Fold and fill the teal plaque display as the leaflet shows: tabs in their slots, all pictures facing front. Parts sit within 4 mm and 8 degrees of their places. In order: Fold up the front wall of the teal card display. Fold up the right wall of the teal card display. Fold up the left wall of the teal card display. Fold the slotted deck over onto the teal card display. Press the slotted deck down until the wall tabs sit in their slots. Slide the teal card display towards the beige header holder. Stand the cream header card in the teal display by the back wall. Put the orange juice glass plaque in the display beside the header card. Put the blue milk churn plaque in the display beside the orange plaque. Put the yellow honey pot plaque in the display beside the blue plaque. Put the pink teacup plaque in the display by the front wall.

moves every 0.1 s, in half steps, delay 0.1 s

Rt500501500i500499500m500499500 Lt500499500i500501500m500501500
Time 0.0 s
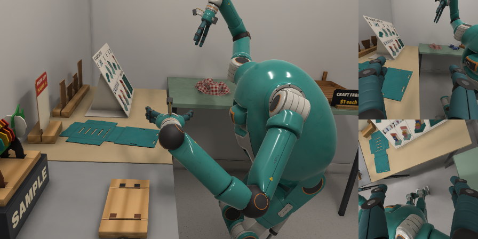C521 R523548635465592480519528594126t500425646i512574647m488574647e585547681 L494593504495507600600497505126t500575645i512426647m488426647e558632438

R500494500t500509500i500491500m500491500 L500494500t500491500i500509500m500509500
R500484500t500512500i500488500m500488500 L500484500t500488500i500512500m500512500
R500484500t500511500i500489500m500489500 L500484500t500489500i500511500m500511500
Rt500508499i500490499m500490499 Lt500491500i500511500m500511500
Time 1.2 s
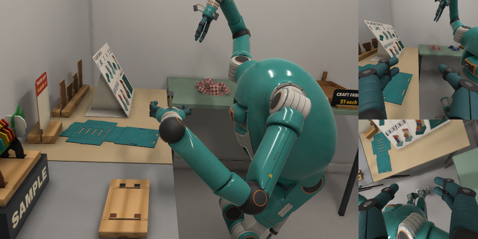C521 R524542635464591480519528594070t500451646i512539647m488539647e584544681 L494586504495507600600498505083t500552646i512452647m488452647e556629437

R504444502t500509500i500497500m500497500e512444500 L502442500t500490500i500508500m500508500e498446506
R502448500500500502500t500509500e510446500 L500446500t500478498i500516499m500516499e500446506
R502456500t500504499i500495499m500495499e514450502 L500456500498500502500t500499499i500501500m500501500e506448508
R502458500t500512498i500489498m500489498e516448503 L502458500i500494500m500494500e508448508
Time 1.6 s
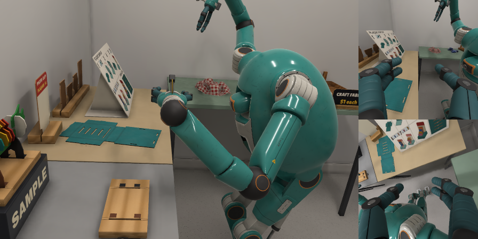C521 R525531635463591480519528594057t500462646i512535647m488535647e587531681 L494574505495507600600499505061t500540646i512461646m488461646e556617439

R502460500t500501500i500499500m500499500e516448503 L502458500t500510500e510448510
R500462500t500501500i500503500m500503500e514448504 L500462500e512448510
R496466500t500497501e512450506 L498468500e514450512
R492474500500500498500e510452506 L498480500500500498500e518452513
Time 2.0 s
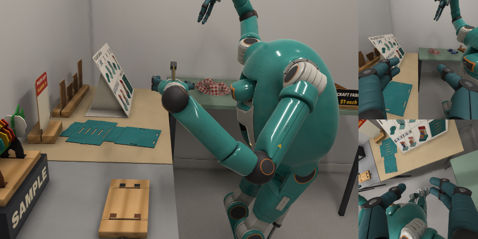C521 R525522635463591480519528594050t500465645i512532646m488532646e590520681 L495565504495507600600500505078t500548645i512453647m488453647e558606440

R490490498500500496500e506460504 L496498500500500494500e518466513
R490504498e500480502 L496512500e512488508
R492508498e498496498 L496512500
R498500500500500500500e500500498
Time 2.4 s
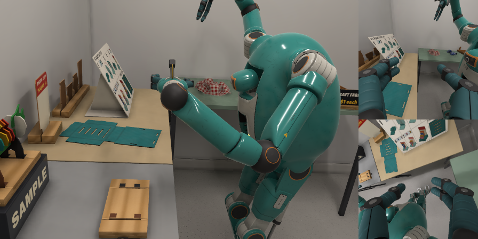C521 R523521635466592480519528594053t500464646i512535646m488535646e591512682 L494565504495507600600496505079t500548645i512453647m488453647e561598443

hold
hold
E493501
E473505
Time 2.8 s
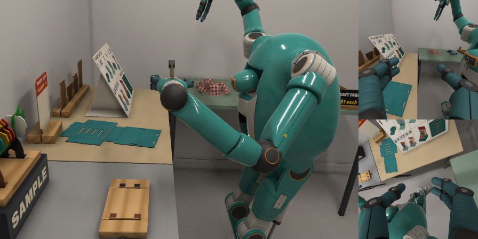C521 R523520635465592480519528594053t500464646i512535646m488535646e591512682 L494565505495507600600497505079t500548645i512453647m488453647e561599443

E448510
E433513
E439512
E461508
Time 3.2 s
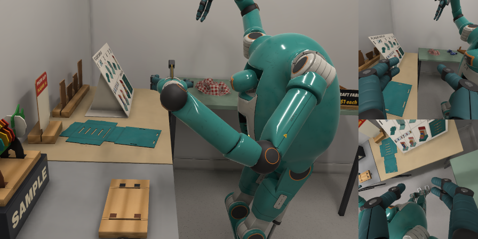C521 R523520635465592480519528594053t500464646i512535646m488535646e591512682 L494565504495507600600497505079t500548645i512453647m488453647e561599443

hold
hold
hold
hold
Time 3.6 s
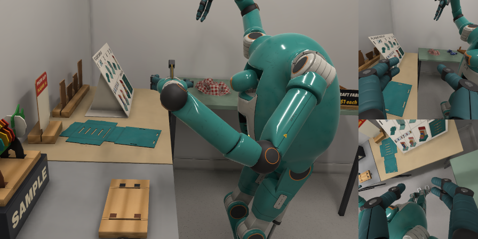C521 R523520635465592480519528594053t500464646i512535646m488535646e591512682 L494565504495507600600497505079t500548645i512453647m488453647e561599443

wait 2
B501501501
B504505504
R499500498 B508510510
B513517516
B517523521
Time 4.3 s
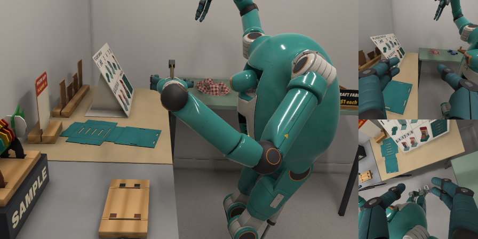C521 R521520632465592479518528594053t500464646i512535646m488535646e588512680 L494564501494508600600497506079t500548645i512453647m488453647e561599440

L498500494502500499500 B521527525
L499500496 B524531528
B526534531
B526536533
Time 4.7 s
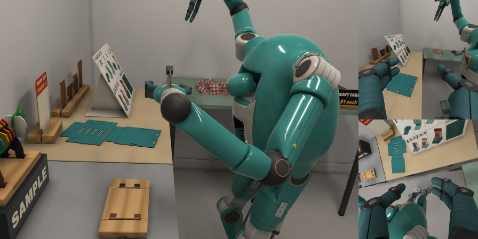C521 R508520613467592477511528595053t500464646i512535646m488535646e572512666 L490564480486507599599497514079t500548645i512453647m488453647e563599425

B526536533
B526535532
B525532530
B522529528
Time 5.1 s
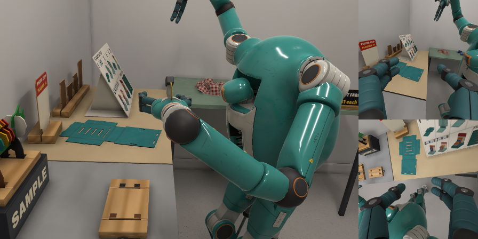C521 R493520586469592474501528596053t500464646i512535646m488535646e551512645 L489565452477507597597497524079t500548645i512453647m488453647e566599405

B519525524
B516521519
B512515514
B507509508
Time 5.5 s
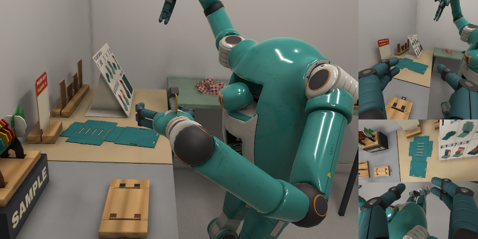C521 R484520565472592472494527596053t500464646i512535646m488535646e537512628 L489565431470507595595497531079t500549645i512453647m488453647e570599390

hold
hold
hold
hold
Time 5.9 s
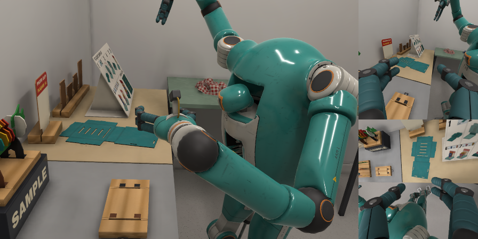C521 R483520561472592472493528596053t500464646i512535646m488535646e535512625 L490565427468507595595497532079t500549645i512453647m488453647e571599387

hold
hold
hold
R477530491500484502500 L491514543490500497500
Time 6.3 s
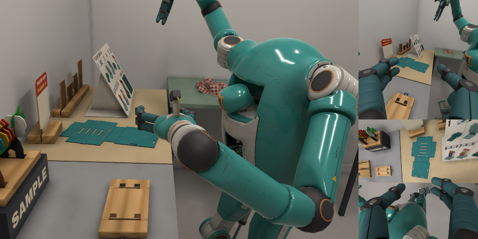C521 R482520561472592472493528596053t500464646i512535646m488535646e535512625 L490565427468507595595497532079t500549645i512453647m488453647e571599387

R455560481502468504500 L479528585480498493500
R444572478502462506500 L475532604474498494500
R446570477503462508500 L474532602472498494500
R448572475502464506500 L476532600471496492500
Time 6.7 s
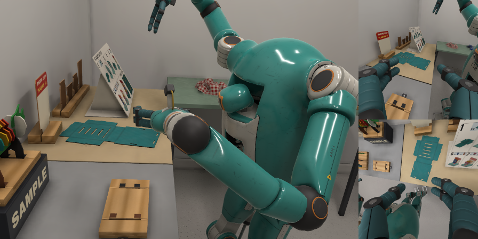C521 R475530557476591467474526593053t500464646i512535646m488535646e533513625 L486570442468520593594497533079t500549645i512453647m488453647e568599388

R448574475502464506500 L476532600471496492500
R446574475502462506500 L476532602469498492500
R444574476503462508500 L476532602469498490500
R444576476500462506500 L474534602469496490500e428470539
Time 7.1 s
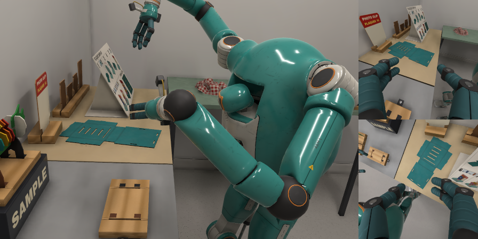C521 R464546552482591463448523582053t500464646i512535646m488535646e525515624 L481578464468542585594499535079t500549645i512453647m488453647e557594391

R444576476500464506500 L476534602469496492500e423470551
R446578475502464506500 L476532602469498492500e422464559
R446578473503462508500 L474534602469498492500e422458569
R448576475503462508500 L474534602469496492500e425456579
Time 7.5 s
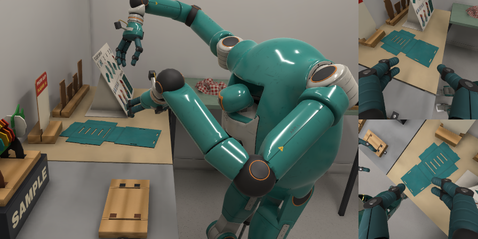C521 R452563546490591459426521564053t500464646i512535646m488535646e512521620 L475586486470562572593501537079t500549645i512453647m488453647e541587402

R450576477502464506500 L476536600469496492500e432456589
R452574477502464506500 L476538600471498492500e440458598
R455574479502462506500 L476538600473498492500e449458605
R459574479502462506500 L476542600476496494500e461460611
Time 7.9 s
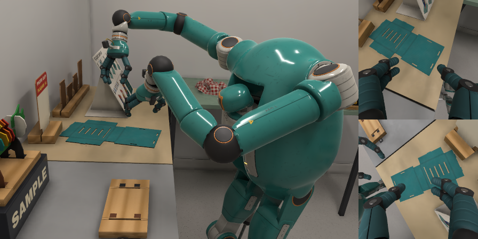C521 R441579541498591459410516541053t500464646i512535646m488535646e499529614 L469594508474579556592503539079t500549645i512453647m488453647e526577421

R461574480502462506500 L476546596478498495500e473466614
R461570482503462508500 L479554583482498497500
R463574482502464506500 L484562567488498497500
R469576484502468506500 L490538537494500498500
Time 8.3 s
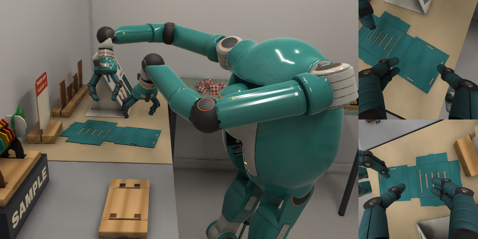C521 R432595536506592461402512513053t500464646i512535646m488535646e488540605 L465605528477589541592505539079t500549645i512453647m488453647e520570445

R475574486502474506500 L499512510498500500500
R487546491500484504500
R496516498
L500500500
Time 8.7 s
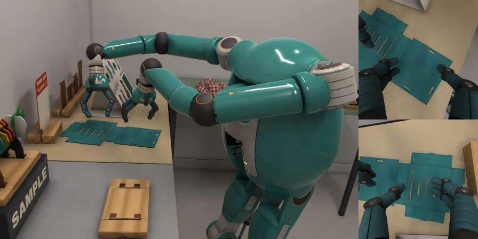C521 R427610533511592463401509494053t500464646i512535646m488535646e482549597 L464610533478590538592506540079t500549645i512453647m488453647e520570452

hold
hold
hold
L500528498
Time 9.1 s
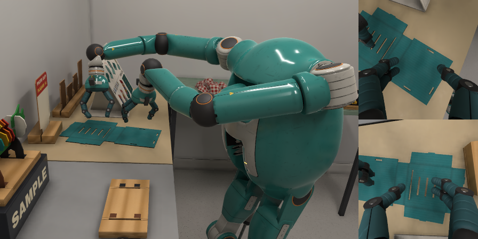C521 R427610534510592463401508494053t500464646i512535646m488535646e482549597 L464610533478590538592506540079t500549645i512453647m488453647e520570451

L500554496
L500558496
L500546498
L502536500
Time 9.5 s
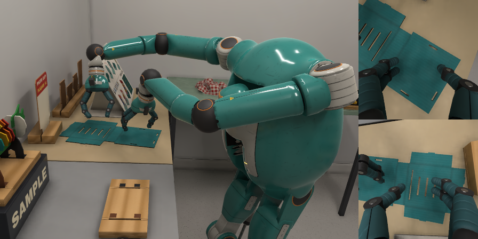C521 R427610534510592463401508494053t500464646i512535646m488535646e482549597 L463620532478590538592506540079t500549645i512453647m488453647e521574451

L502528500
L500516500
hold
hold
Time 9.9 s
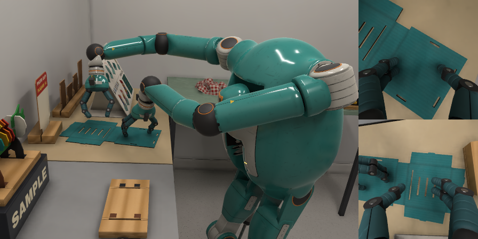C521 R427610534510592463401508494053t500464646i512535646m488535646e482549597 L464625532478590538592506540079t500549645i512453647m488453647e523577451

L500504500
L500510500
L500512500
Lt500500501
L498514500
hold
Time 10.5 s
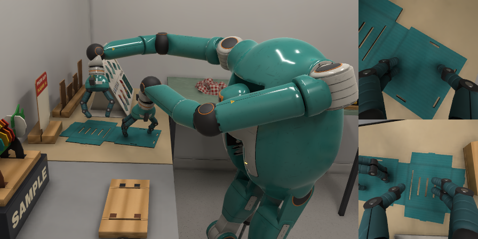C521 R427610534510592463401508494053t500464646i512535646m488535646e482549597 L464625532478590538592506540079t500548645i512453647m488452646e523577451

hold
L500514500
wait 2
L502514496498498502500m500501501
L505514490t500501500
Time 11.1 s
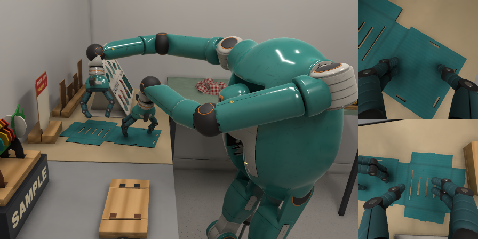C521 R427610534510592463401509494053t500464646i512535646m488535646e482549597 L464625532478590539592505539079t500548646i512453647m488452646e523577451

L511514483498494500500
L516514475498492500500t500502500
L520514471498490500500t500503500
L520514469496490500500m500502500
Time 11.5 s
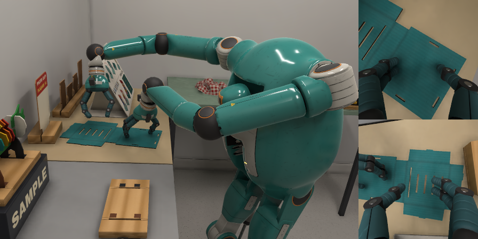C521 R427610534510592463401508494053t500464646i512535646m488535646e482549598 L465625531477589539591505542078t500547645i512453647m488451647e523579447

L520514471496490498500
L520514471498490498500m500502500
L520514471498490500500
L522514471498490500500
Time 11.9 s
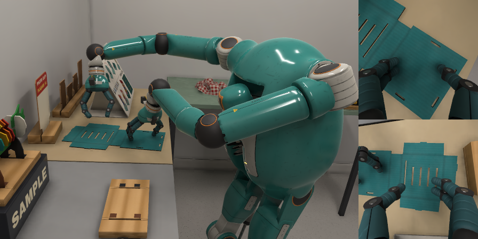C521 R427610534510592463401508494053t500464646i512535646m488535646e482549597 L470625525474589537587506549080t500549645i512453647m488452646e524581440

L520514473498488498500t500501501
L520512473496488498500
L520512473496490498500e513520477
L518514475498490500500
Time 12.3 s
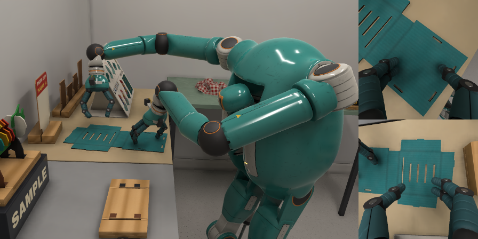C521 R427610534510592463401508494053t500464646i512535646m488535646e482549597 L474625519471589534583506556081t500550646i512453647m488452647e526583434

L513514483t500499500
hold
hold
Lt500498500
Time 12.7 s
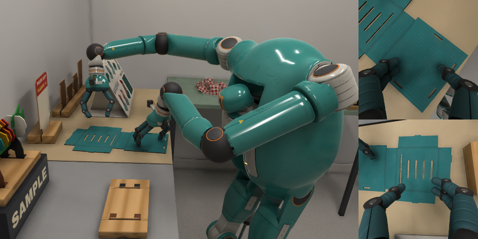C521 R427610534510592463401508494053t500464646i512535646m488535646e482549598 L476625516469589533580506559081t500550646i512453647m488453647e527586431

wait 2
R491516513500504500500 L502506494t500497500
R482530527500510500500 L502500494
R478536535500510500500 L500494498
R478536533500510500500 L498490500
